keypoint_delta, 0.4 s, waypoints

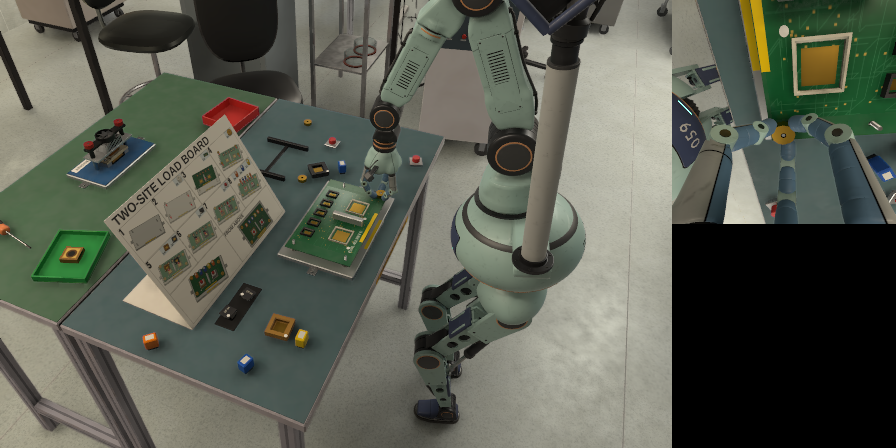R 127 940 1128, 0 100 -1, -54 1 84, 19, tips 0 -18 146, 17 5 146, -12 13 146. Base. Camera 987, 0 68 73, 100 -1 0

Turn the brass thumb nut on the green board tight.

R500499500490500501511500501t500525485i464490475m525472476 B500500500
